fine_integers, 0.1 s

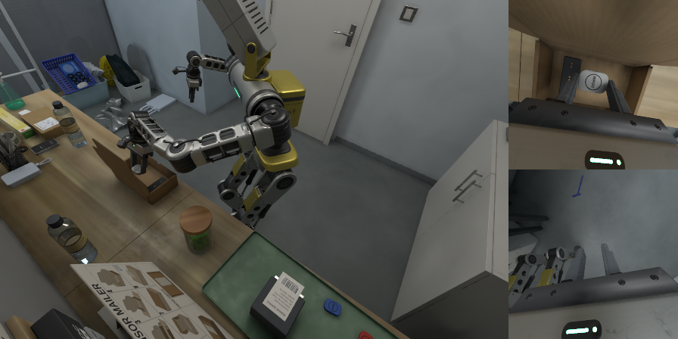R 243 -437 889, 17 -1 -98, 1 -100 1, 30. L 519 -12 853, 27 21 -94, 58 -81 -2, 51. Base. Camera 333 787 1602, -26 -64 -72, -95 31 7
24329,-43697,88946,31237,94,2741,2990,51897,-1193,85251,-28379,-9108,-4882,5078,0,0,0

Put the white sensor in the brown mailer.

24316,-43681,88985,31241,97,2752,2990,52293,-1427,85236,-28485,-9090,-4963,4096,-1,0,-2
